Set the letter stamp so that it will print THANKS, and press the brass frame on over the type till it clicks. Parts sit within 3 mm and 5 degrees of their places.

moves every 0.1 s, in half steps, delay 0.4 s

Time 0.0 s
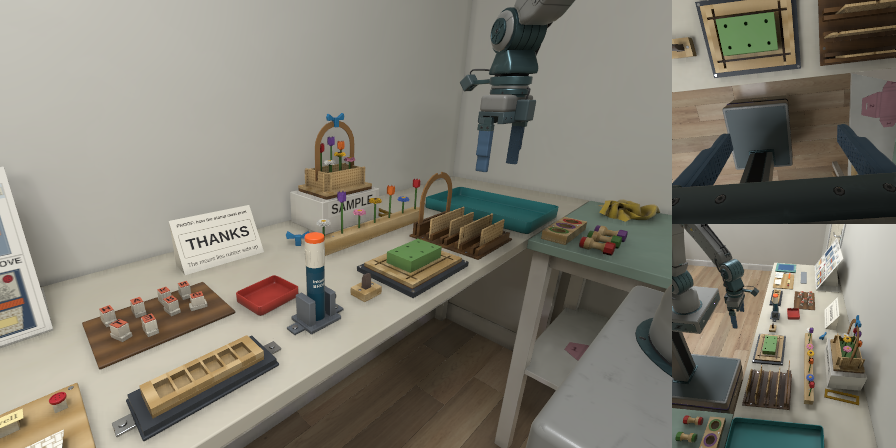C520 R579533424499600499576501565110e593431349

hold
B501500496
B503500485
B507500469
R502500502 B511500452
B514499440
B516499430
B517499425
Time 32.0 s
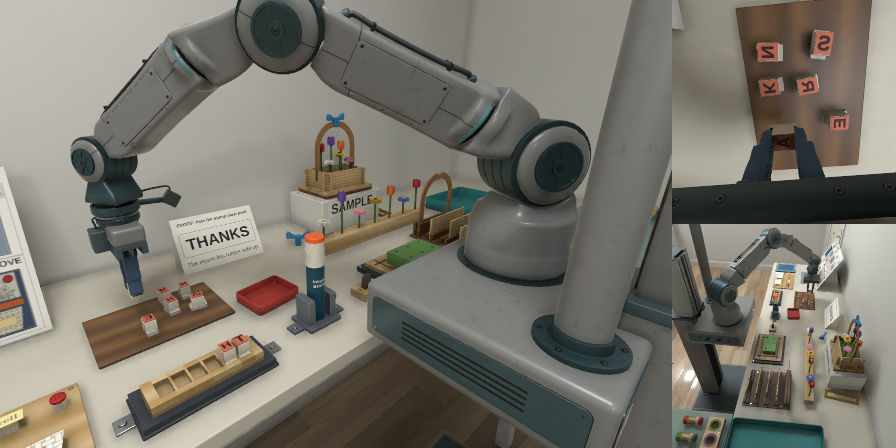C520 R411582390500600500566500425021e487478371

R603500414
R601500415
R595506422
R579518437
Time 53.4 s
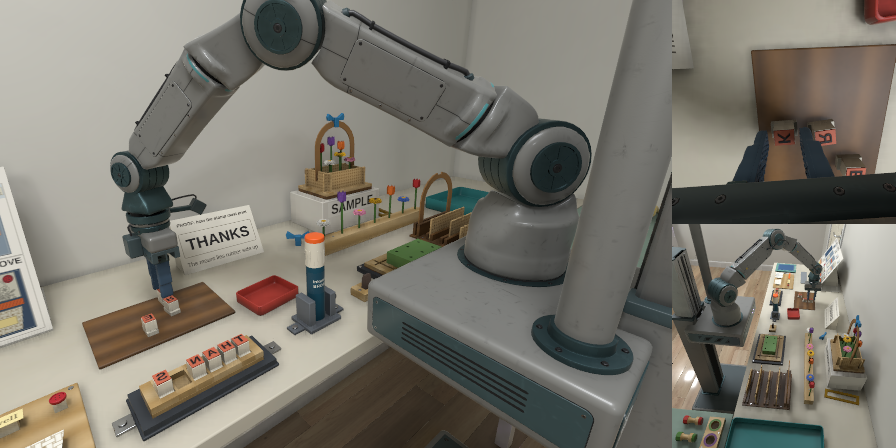C520 R418589400500600500570500428032e486478378

hold
hold
R500498500502498500485
hold
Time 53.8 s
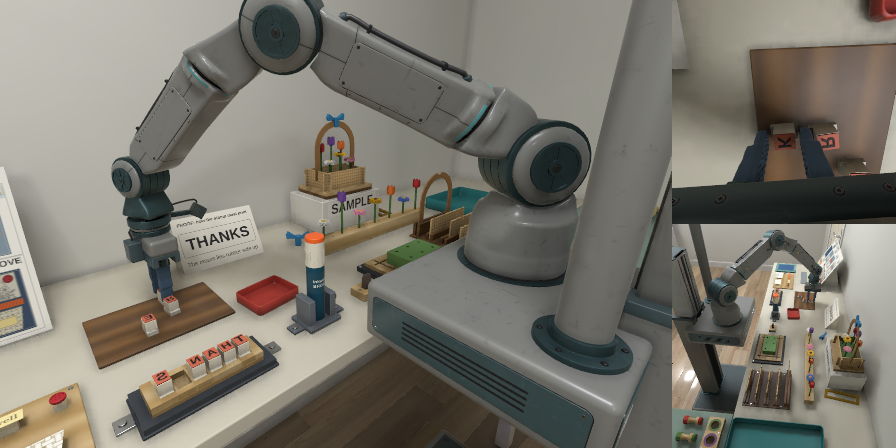C520 R418591400500600500570500428032e486479378

R500500500500500500500
R500500500
R500494500
R500478500500500500495
R504458497500496500500
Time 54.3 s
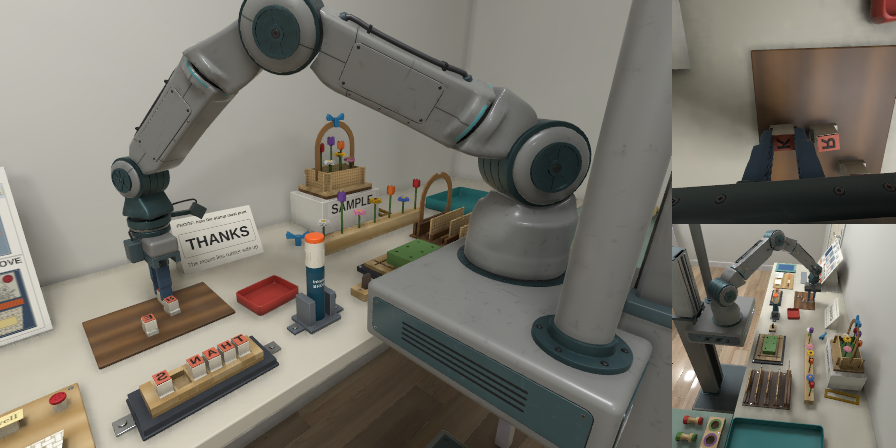C520 R418591400500600500570500429021e486479378

R508438490500488500500
R514434477500470498500
R521450459500442498500
R529474449502418498500
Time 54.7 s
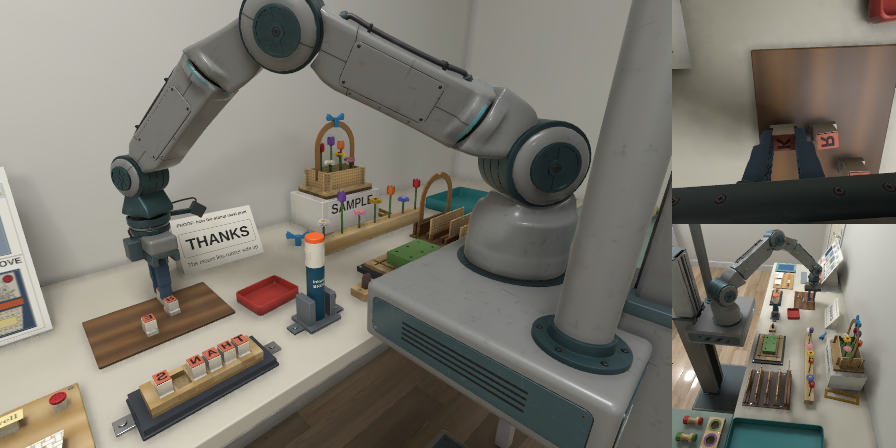C520 R418590400500600500570500428021e486479378

R532490445500408500500
R532498447500406500500
R532500447500404498500
R530500447500404498500
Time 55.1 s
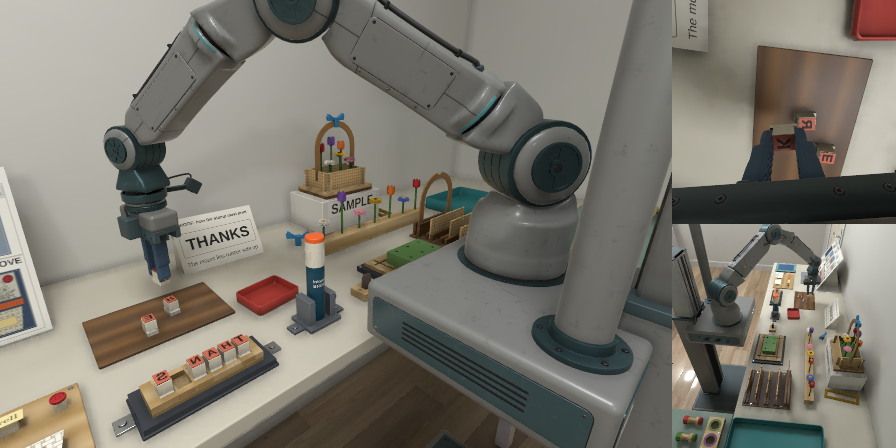C520 R421578396500600500584500445021e491470377

R530500445500404498500
R530500447500404498500
R530500447500404500500
R530500447500406500500
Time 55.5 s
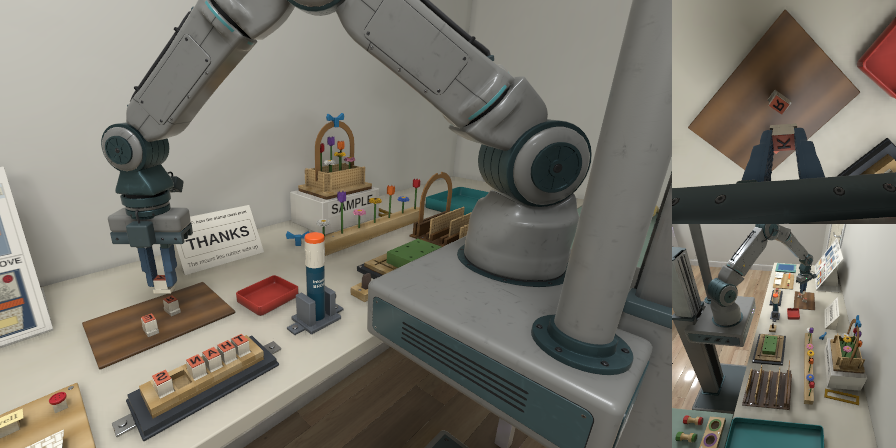C520 R427577385500600500600500509021e496463377

R532500447500406500500
R532500447500404498500
R530500447500404498500
R528500448500404498500
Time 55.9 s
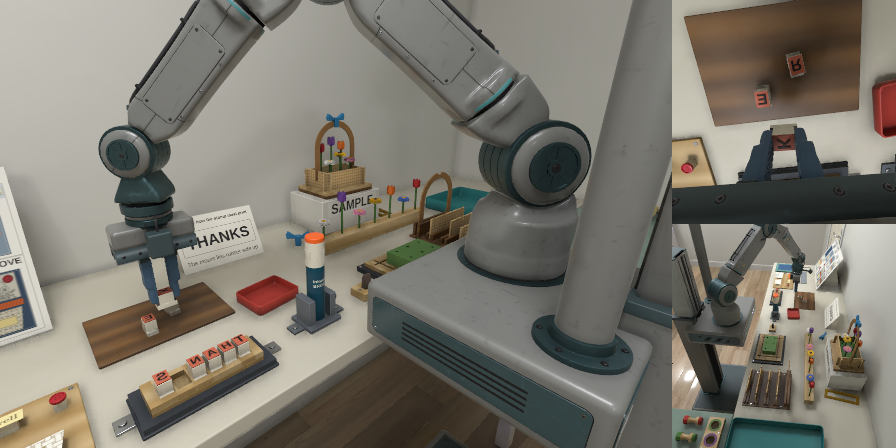C520 R433577374500600500572500570021e499459378

R530500445500404500500
R532500445500408500500
R535504440500414500500
R534510442500430500500
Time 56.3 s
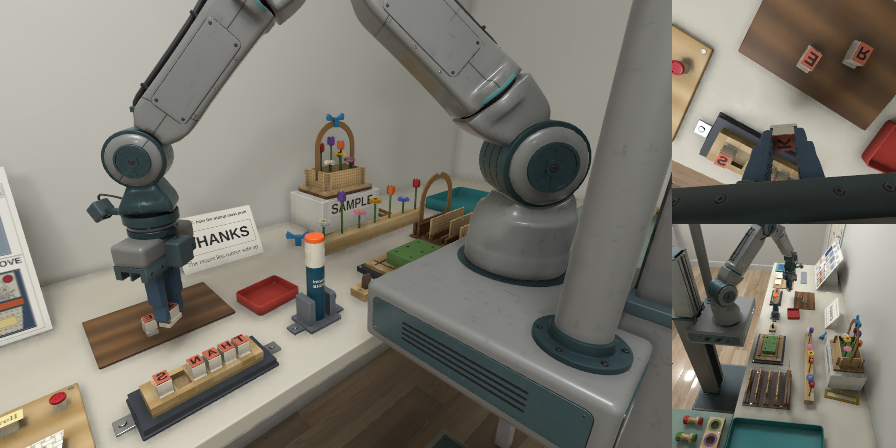C520 R440577363500600500512500599021e501457379

R526518456500458500500
R515520475500484500500
R506512491500496500500
hold
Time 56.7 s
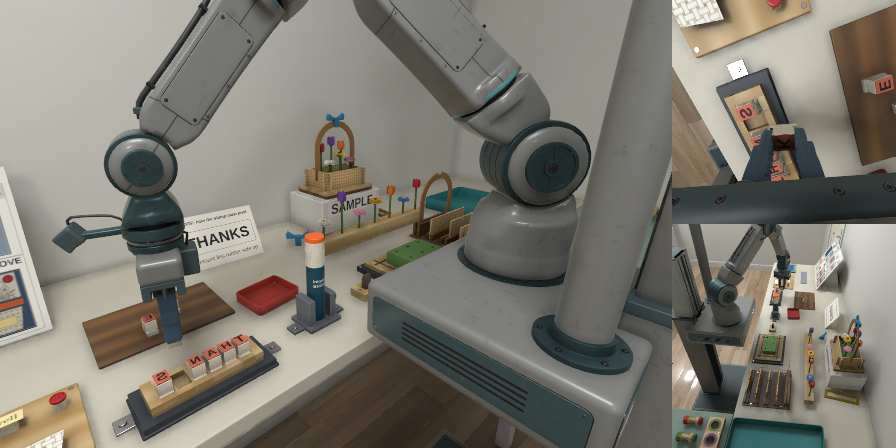C520 R447577352500600500449500586021e502455379

hold
R500502500
R498506498
R499510496
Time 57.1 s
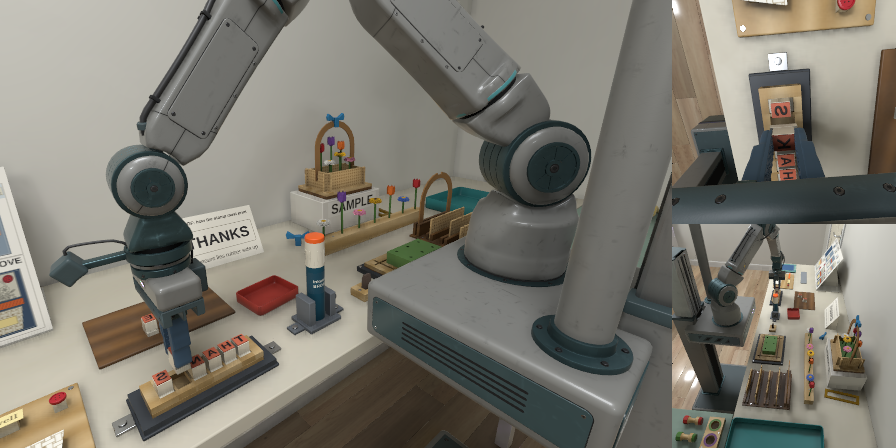C520 R450580345500600500434500575021e501457377

R500510498
R500512500
R500512500
R500512500
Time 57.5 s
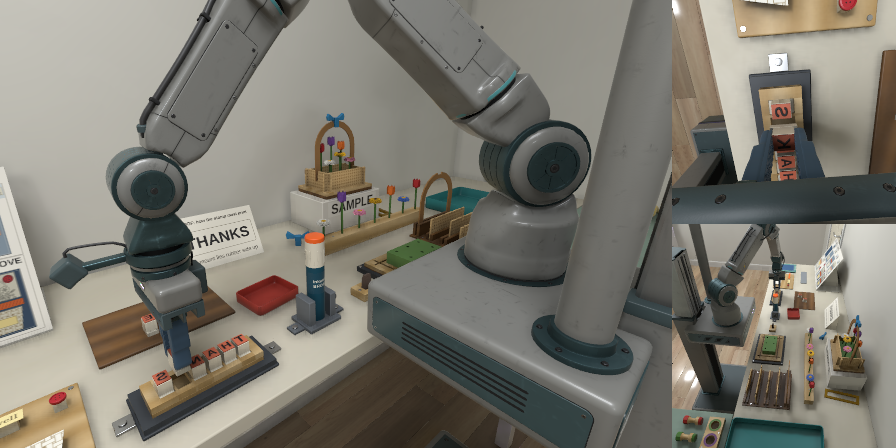C520 R450581345500600500433500575021e501457377

R500510500
R500512500
R500512500
R500512500
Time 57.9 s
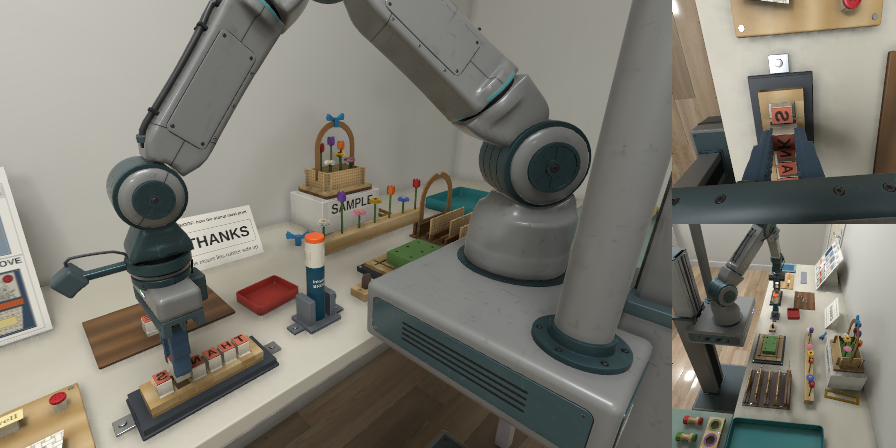C520 R450584345500600500433500575021e500458376

R502512500
R502510500
R500506502
hold
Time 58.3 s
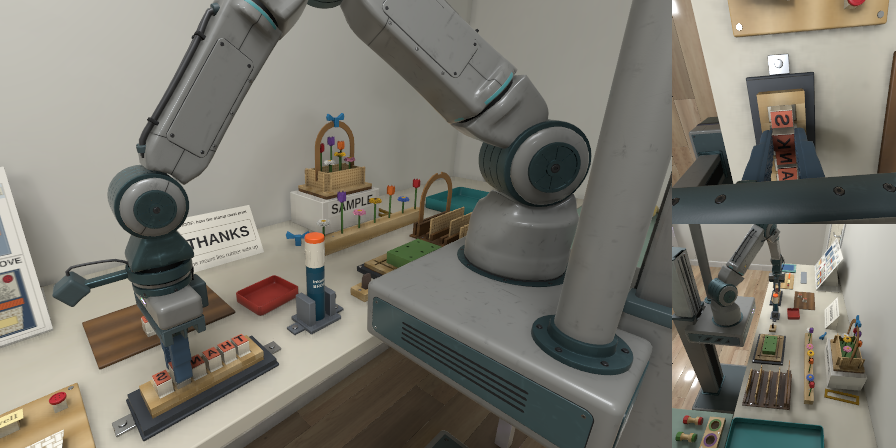C520 R450586345500600500433500575021e499460376

hold
hold
R500502500500500500511
hold
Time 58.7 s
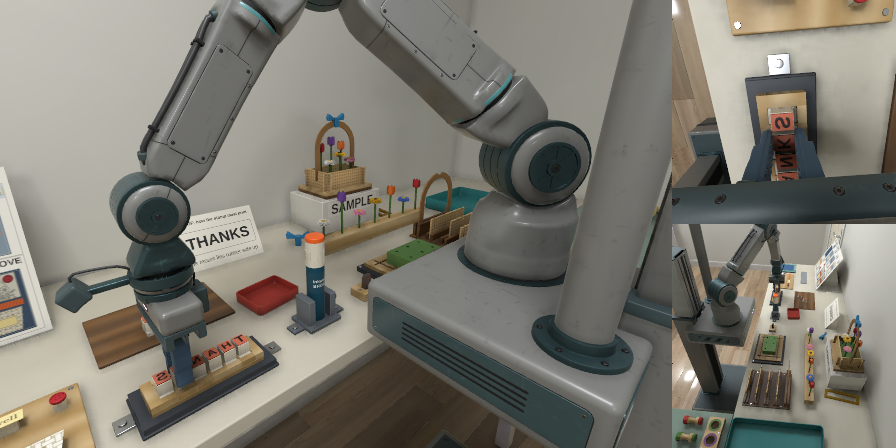C520 R450588345500600500433500575021e498461375

hold
hold
R502494500
R500480500
R500458502500500500540
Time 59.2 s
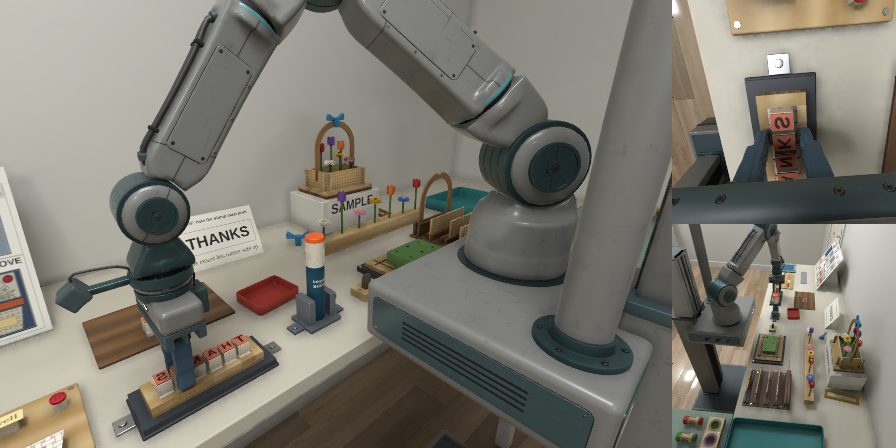C520 R450588345500600500433500575032e498461375

R501428504500500500540
R504406511500502500518
R510398533500504500500
R517406558500508500500
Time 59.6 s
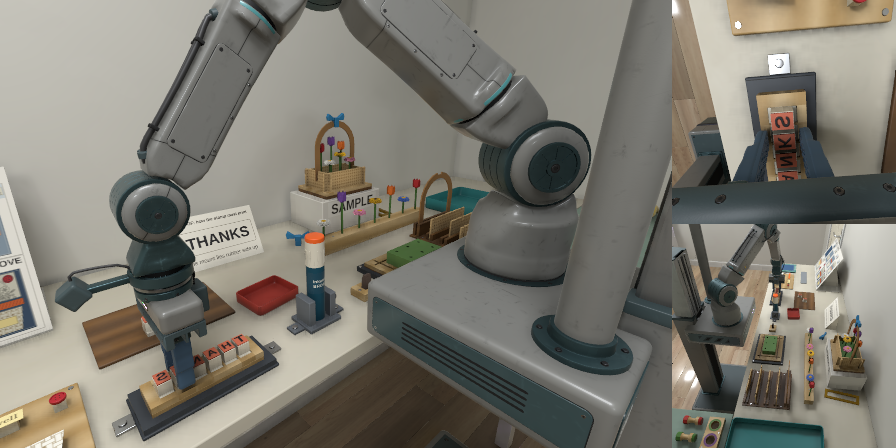C520 R450587345500600500433500575032e498460375

R522424583502512500500
R527440597502518498500
R531450604500524498500
R533454608500526500500
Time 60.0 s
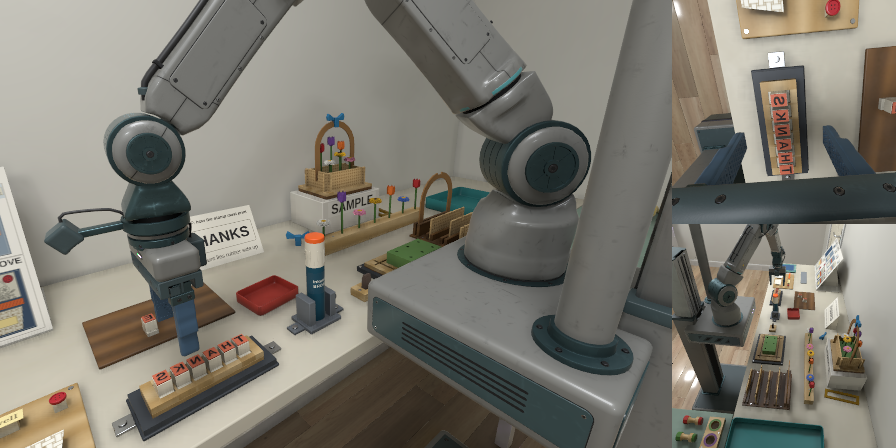C520 R451569347500600500434500575080e508450380

R542460608500528500500
R549466604500530500500
R557474603500530500500
R562478600500530498500
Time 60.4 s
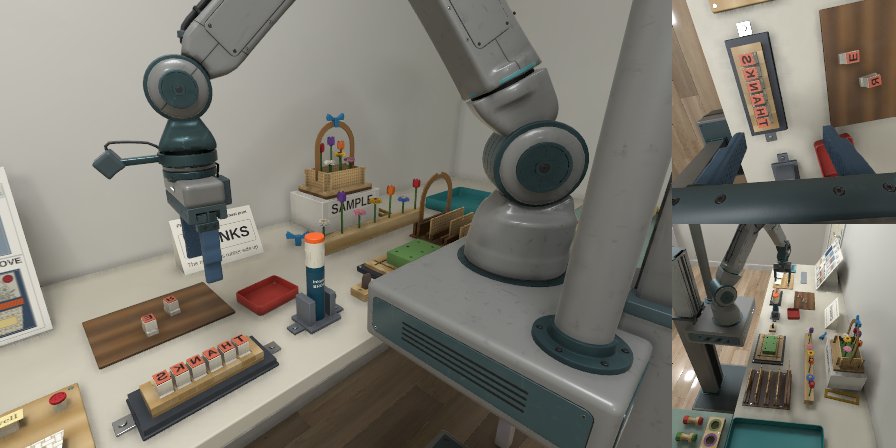C520 R456556366500600500444500583080e521441388

R568484599500530498500
R570490596502530500500
R576496595502530500500
R577498591500530500500
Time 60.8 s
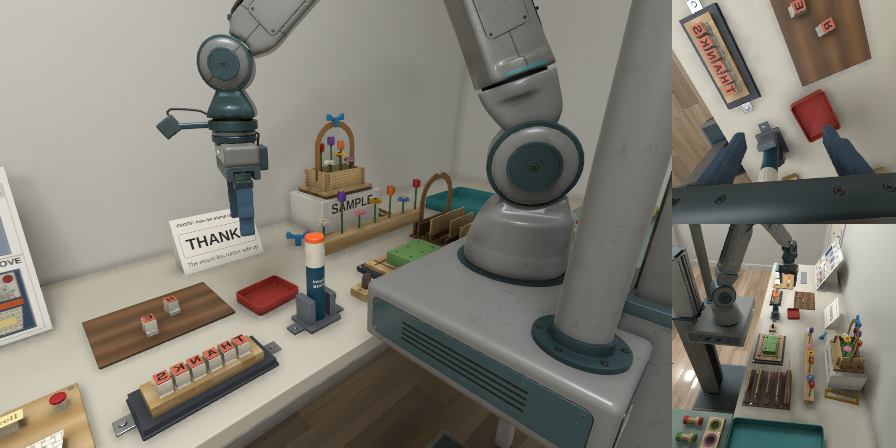C520 R465549388499600500462500592080e534434392

R577498591500530500500
R579500590500530498500
R579500592502530498500
R579500592502530500500
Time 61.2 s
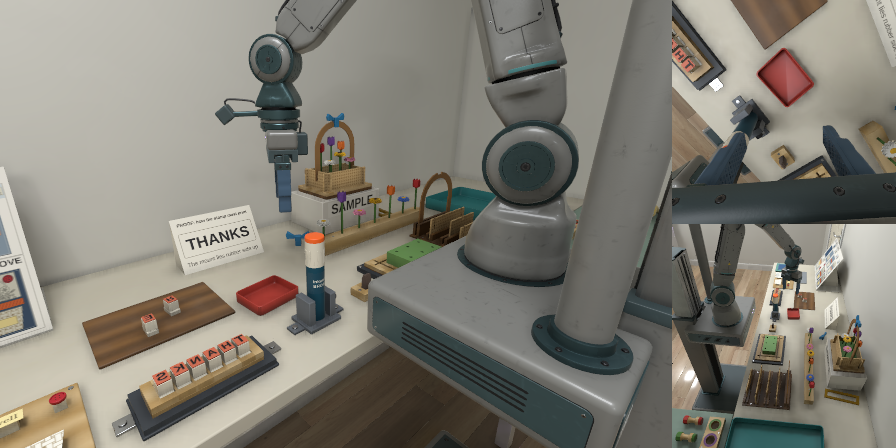C520 R479546407500600500483500598080e546431393

R579498590500530500500
R579500590500530500500
R577500591500530500500
R579500590502530498500
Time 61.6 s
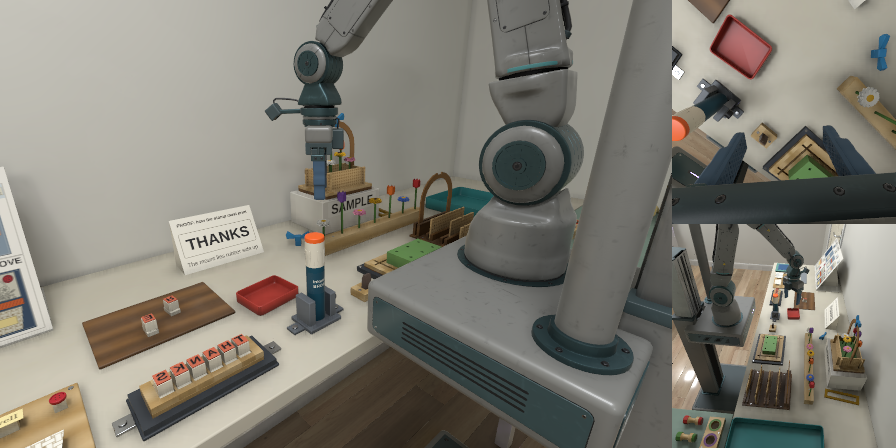C520 R493546424500600500501500600080e553429394

R579500590502530498500
R579500592502530500500
R579500592500530500500
R579498590500530500500
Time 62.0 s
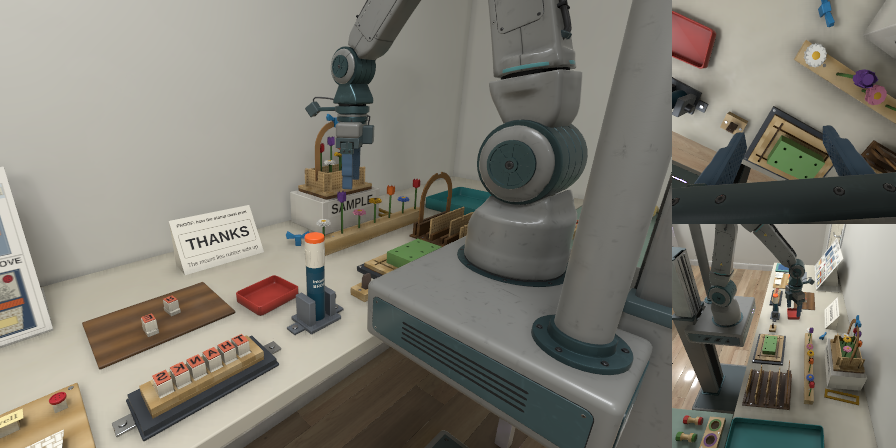C520 R511546445499600500525500597080e557429397

R577498591500530500500
R577500591502530500500
R579500590502530498500
R579500590500530500500
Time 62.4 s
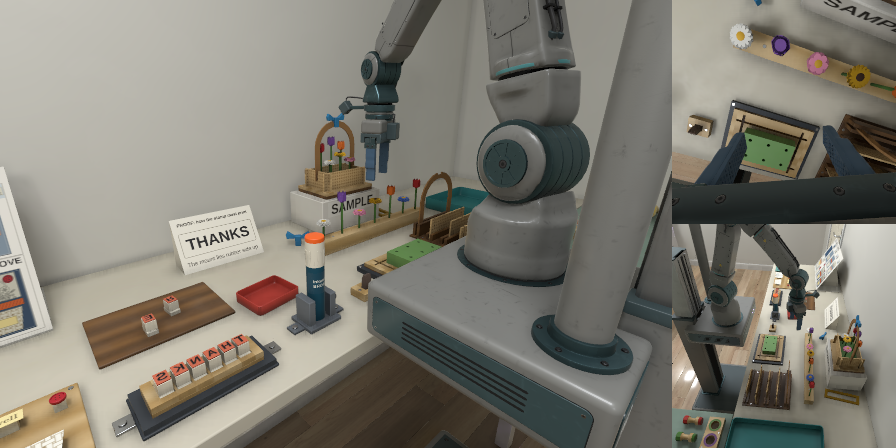C520 R527546464500600500545500589080e558430404

R575500593500530500500
R574500596502530500500
R566502599502528500500
R557504603500524500500
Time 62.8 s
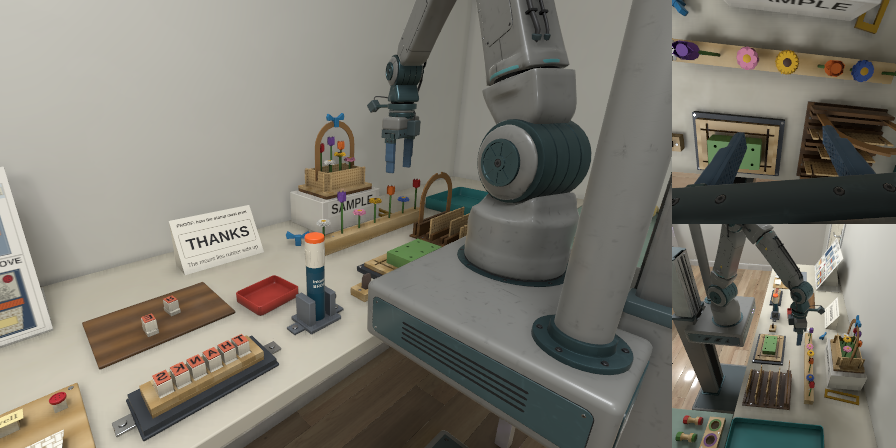C520 R543546483500600500563500578080e559433414

R544508610500520500500
R527512615502514498500
R500514614502508500500
R475518611502504500500
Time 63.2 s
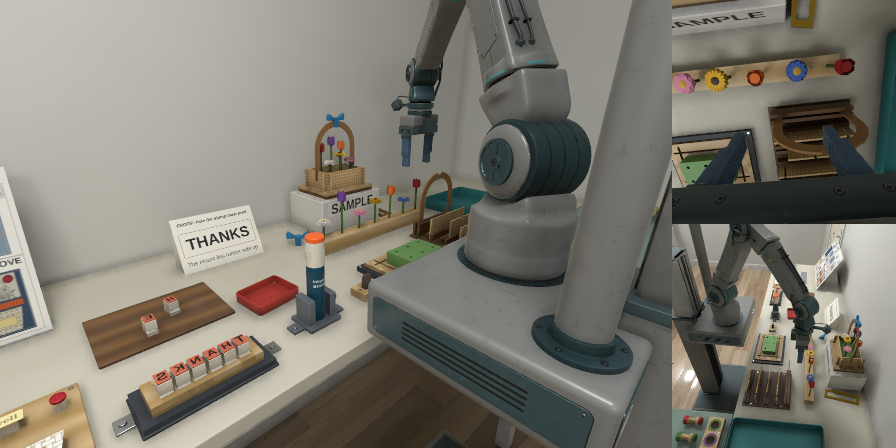C520 R558546502500600500578500563080e561440428

R449522604
R431526595
R423538586
R432556577
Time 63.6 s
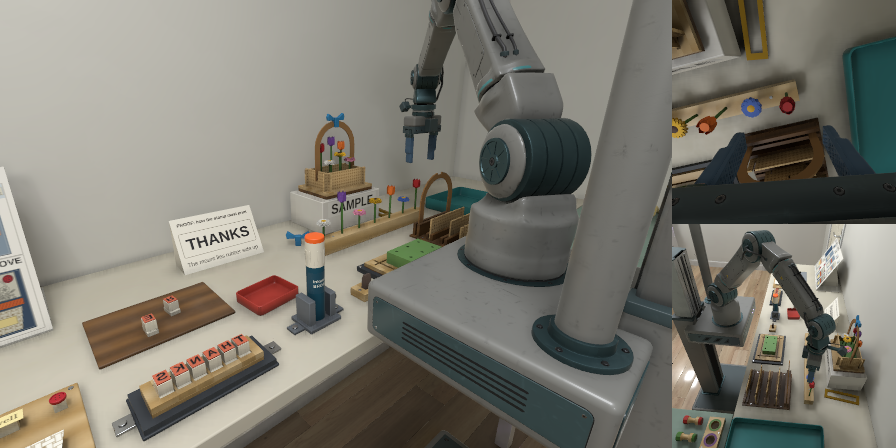C520 R563548525500600500584500554080e561453445

R445580562
R460598545
R476604525
R490598512
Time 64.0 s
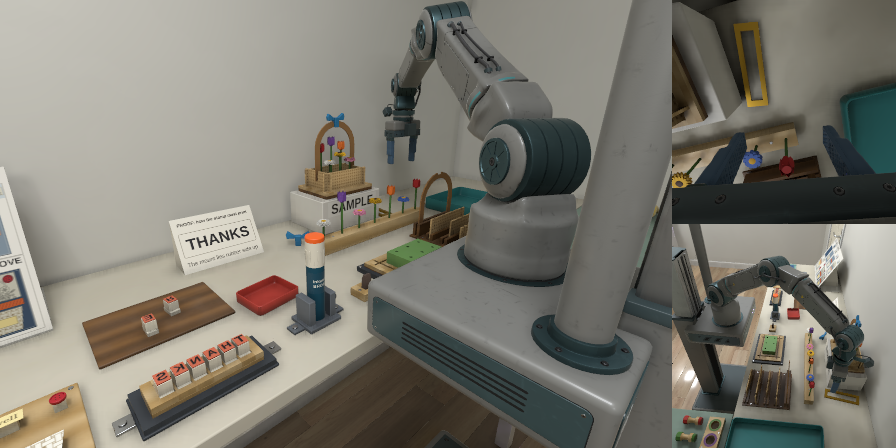C520 R553553543500600500584500554080e556472460

R497574505
R498548500
R500522500
hold
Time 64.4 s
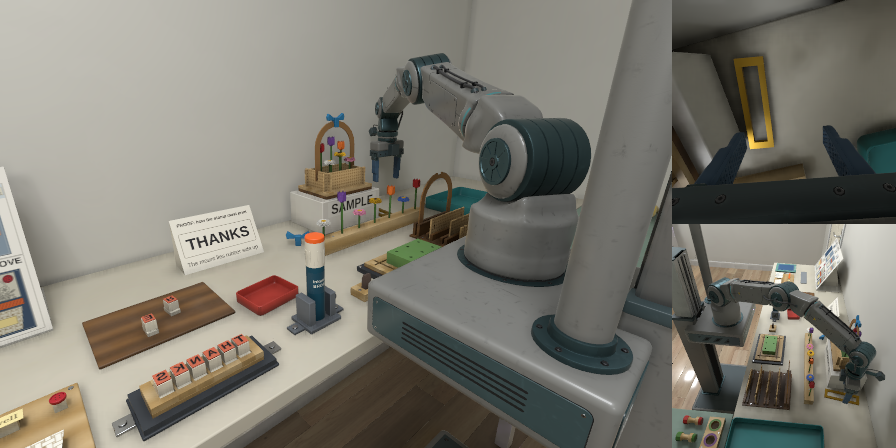C520 R543570554500600500584500554080e553493469

hold
hold
R498508500
R498516500
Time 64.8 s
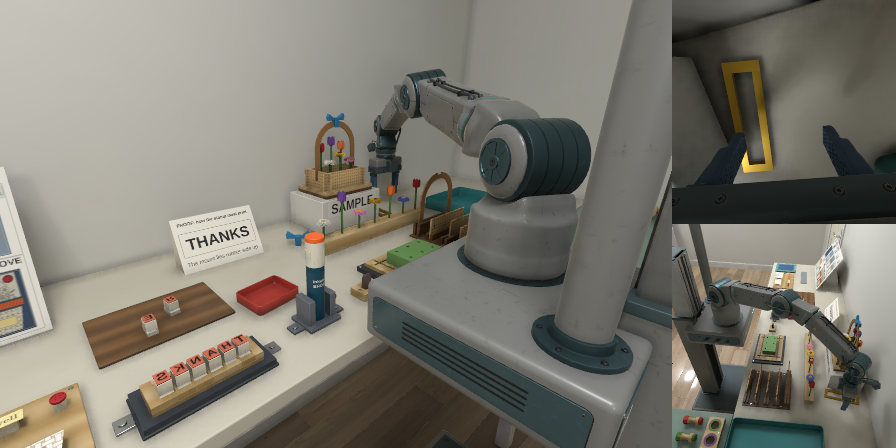C520 R542584555500600500584500554080e553499471

R498530502
R499536504
R498540502
R498536502
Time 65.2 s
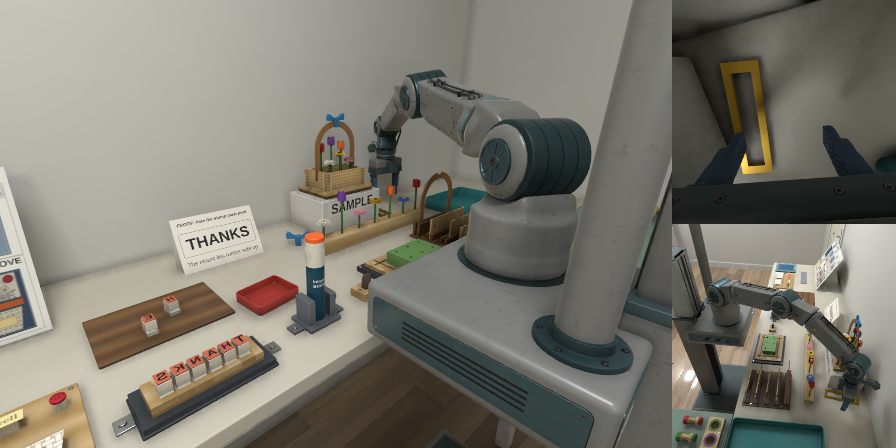C520 R542584555500600500584500554080e553500471

R500528500
R500520500
hold
R500502500
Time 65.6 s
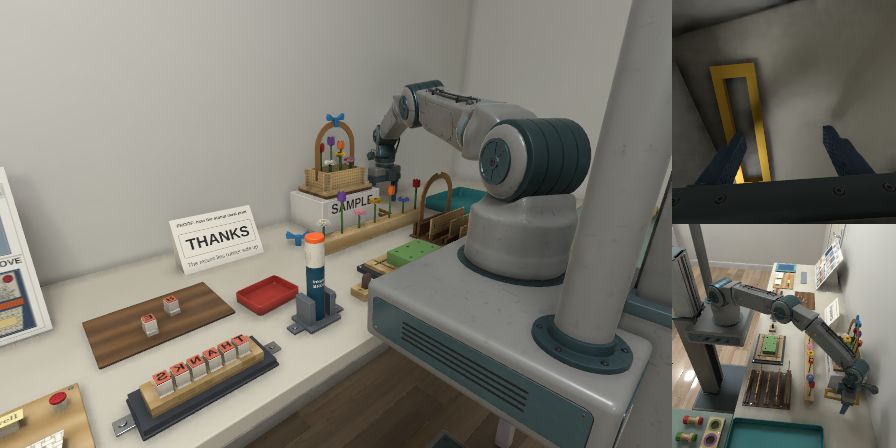C520 R542592555500600500584500554080e553505472

hold
R500500500500500500460
R500500500500500500460
R500500500500500500460
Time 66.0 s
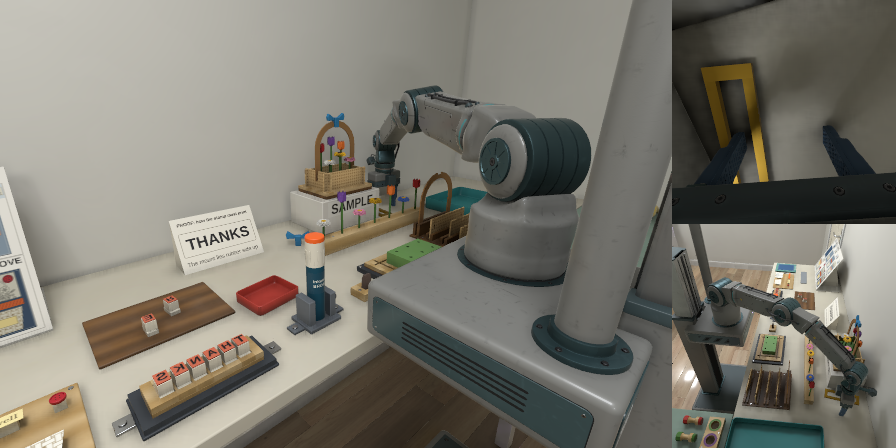C520 R542596555500600500584500554080e553508473

R502500500500500500468
hold
hold
R500494500
R500484500
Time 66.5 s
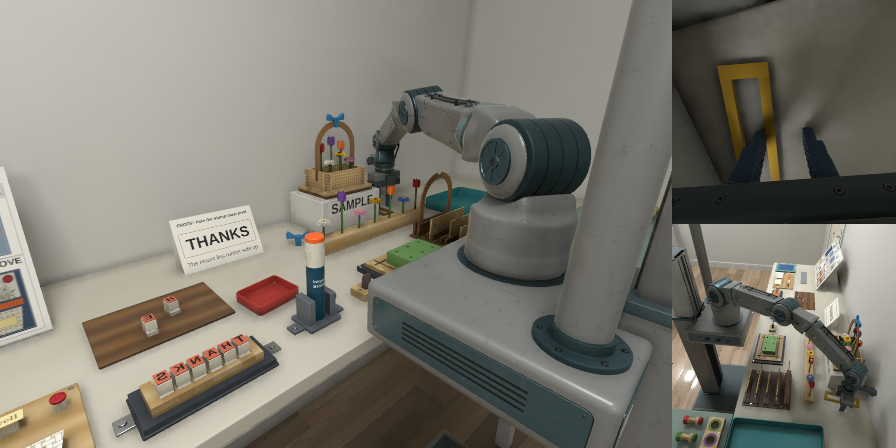C520 R542596555500600500584500554038e552508473

R498480498500500500525
R491482496
R491490494500500500540
R495496497500500500540
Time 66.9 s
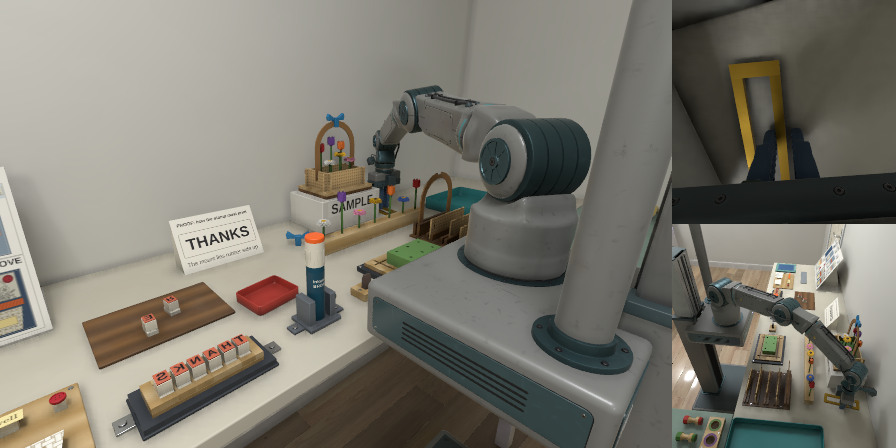C520 R542596555500600500584500554015e553508472

R500500500500500500526
R500500500
hold
hold
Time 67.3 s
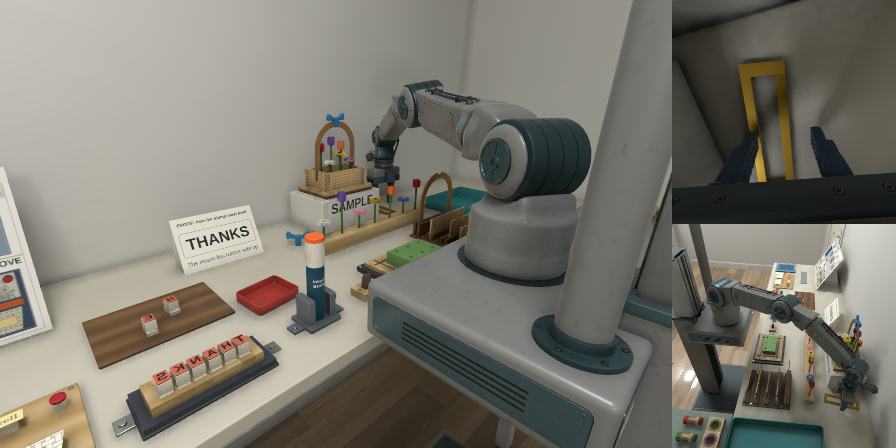C520 R541592555500600500584500554060e552505472

R500504500
R500514500
R500520500
R500518500
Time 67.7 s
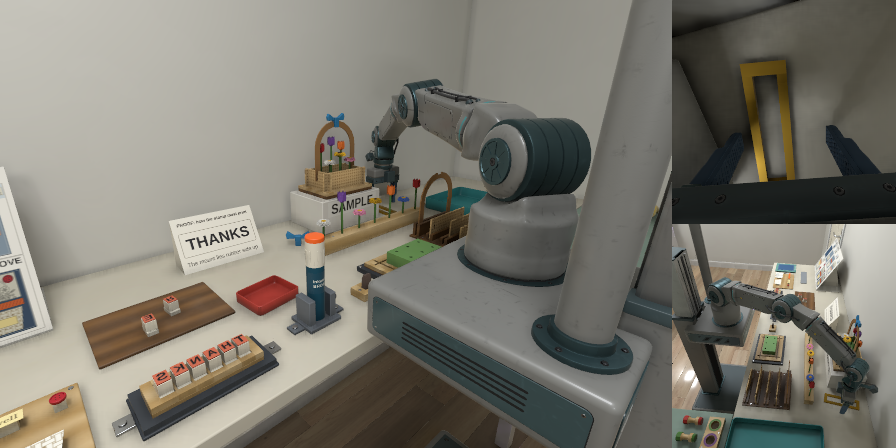C520 R541592555500600500584500554086e552504472

R500512500
hold
hold
hold
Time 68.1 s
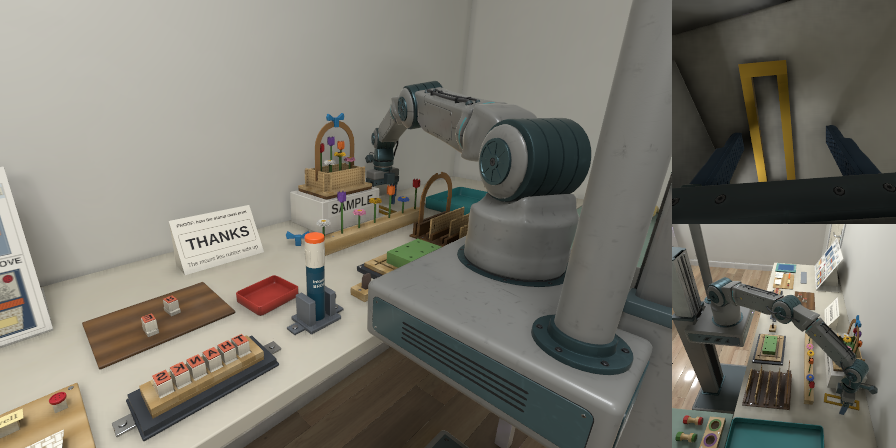C520 R541594555500600500584500554086e552506472

R500500500500500500460
R500500500500500500460
R500500500500500500460
R502500500500500500460
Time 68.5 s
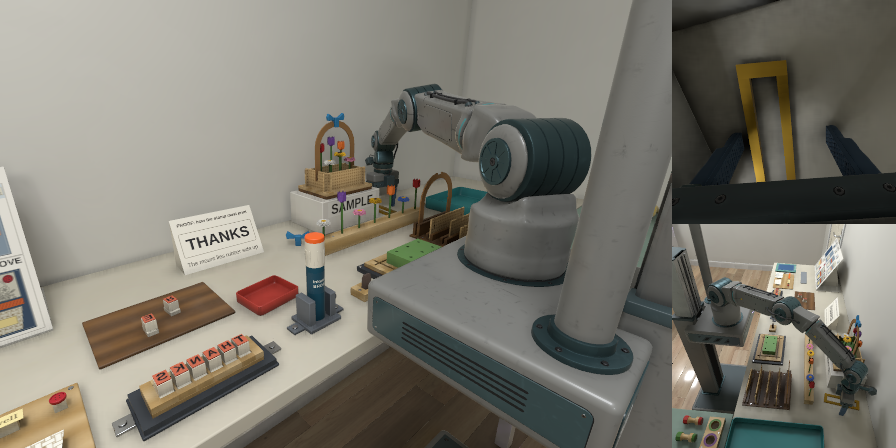C520 R541596555500600500584500554086e552507472

R502498500500500500490
R502498500500500500490
R500490500500500500490
R500472500
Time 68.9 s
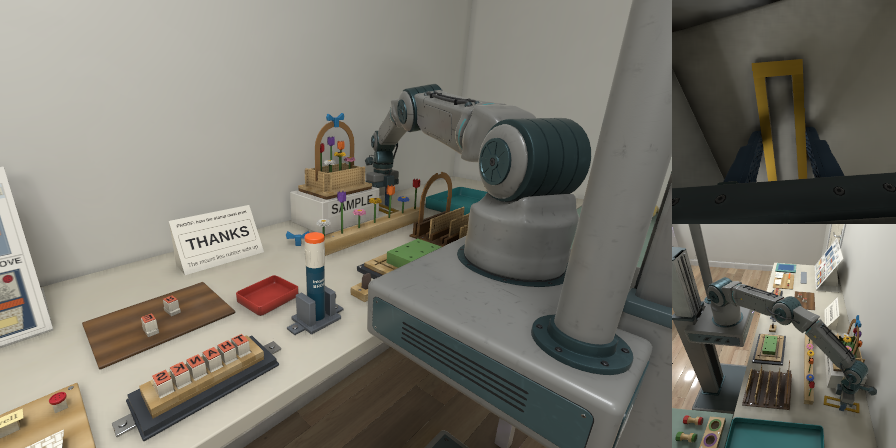C520 R541596555500600500584500554044e552507472

R500444500
R502414498
R502392498
R502382498
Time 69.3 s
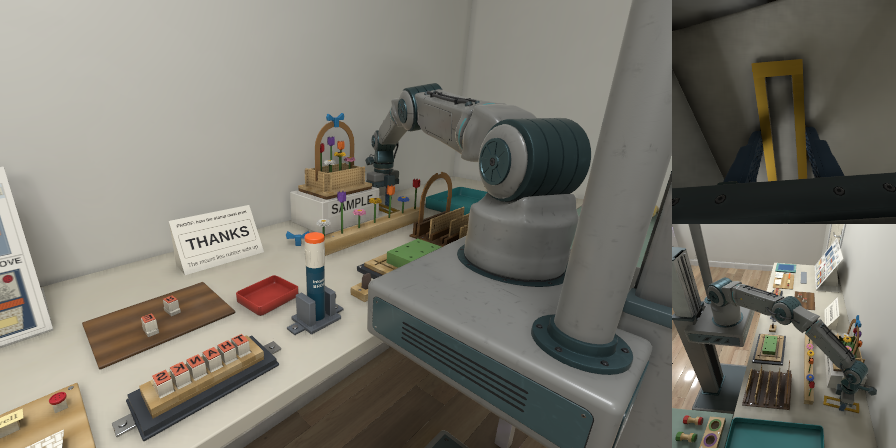C520 R541595555500600500584500554043e552507472

R505382495
R509382492
R520388478
R533398459
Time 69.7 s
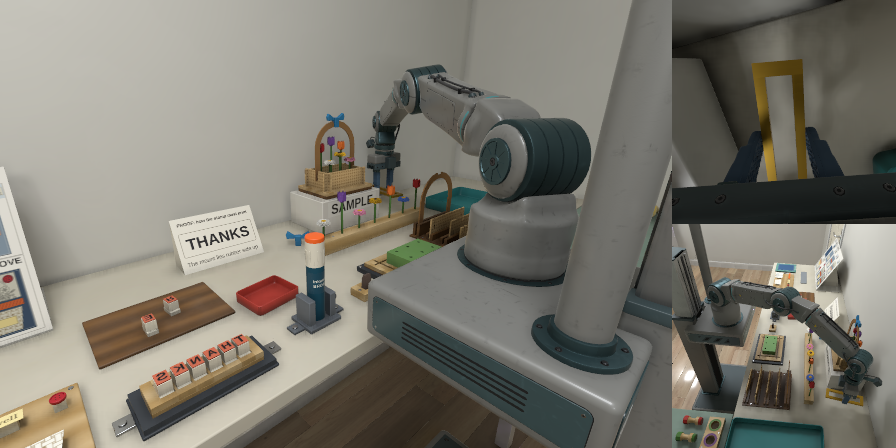C520 R541577554500600500584500554043e552497470

R549420437
R560446423
R566472412
R565488404
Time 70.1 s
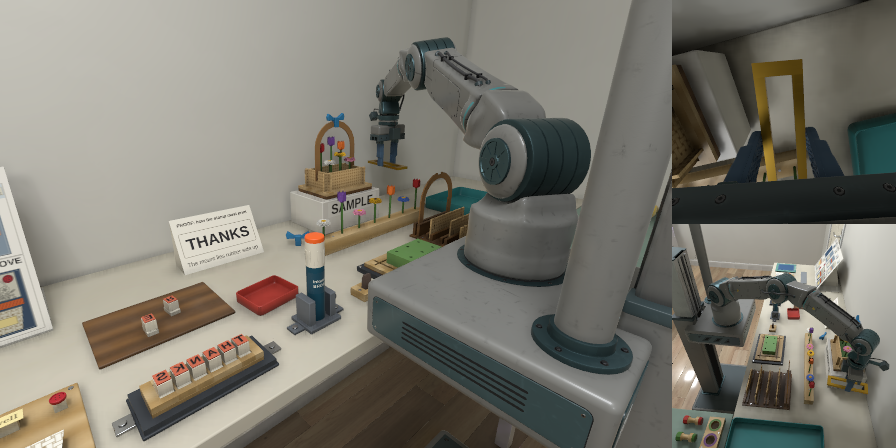C520 R543557553500600500584500554043e554484466

R553494396498498500500
R533496389498496500500
R508496386498492498500
R483498385498486498500
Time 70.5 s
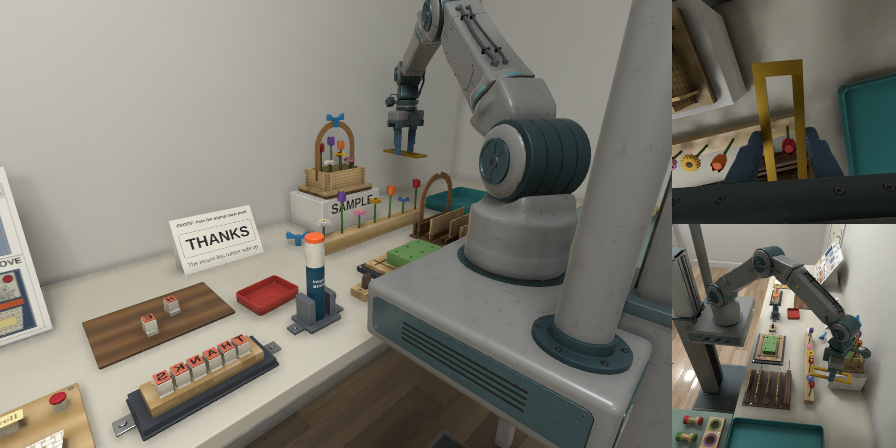C520 R556545536500600501584500554043e558462453

R462498387498480500500
R449500394498474500500
R438498400500470500500
R430500406500468500500
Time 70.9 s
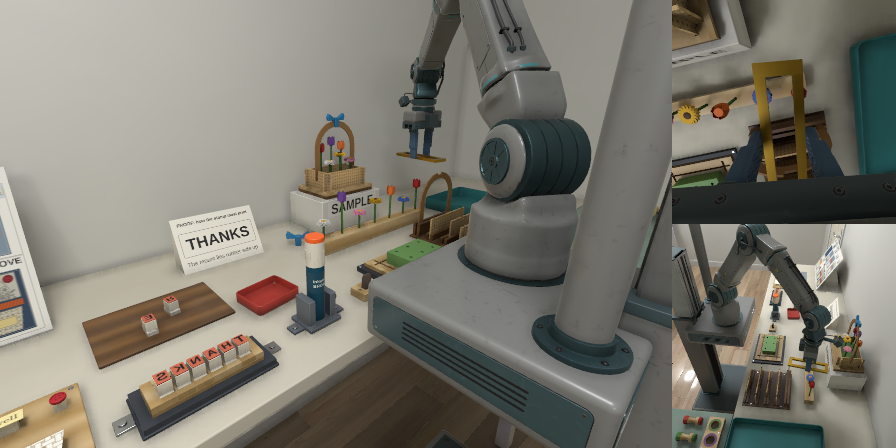C520 R562544513500600501582499557043e562446437

R427498408498468500500
R425498409498468500500
R423498411498468500500
R425500409500468500500
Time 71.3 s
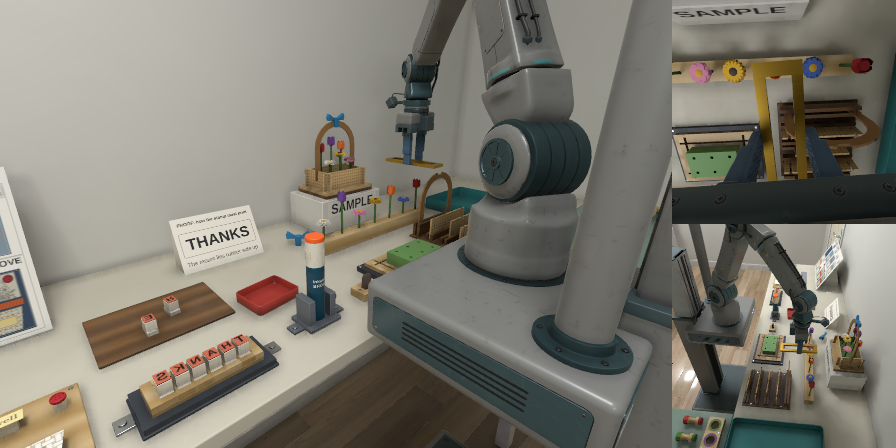C520 R551544492500600501570500571043e561436421

R425500409500470500500
R425498409500470500500
R423498411498468500500
R423498411498468500500
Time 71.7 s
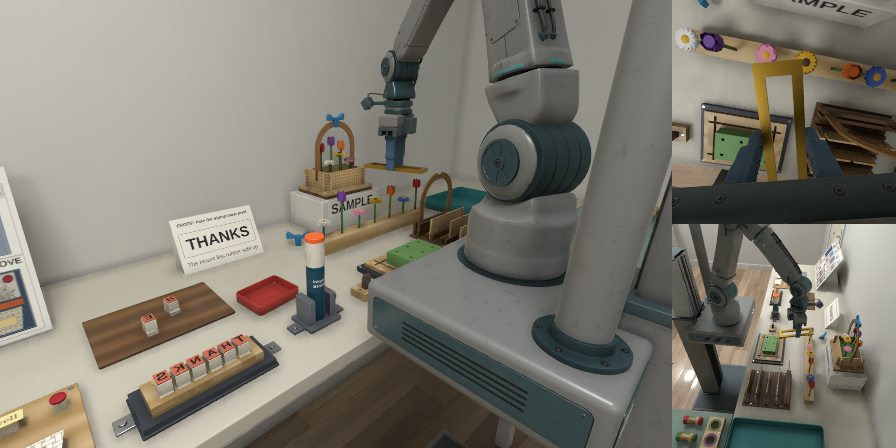C520 R536544473500600500552500585043e560431409

R425500411500468500500
R425500409500468500500
R425498409500468500500
R425498409498468500500
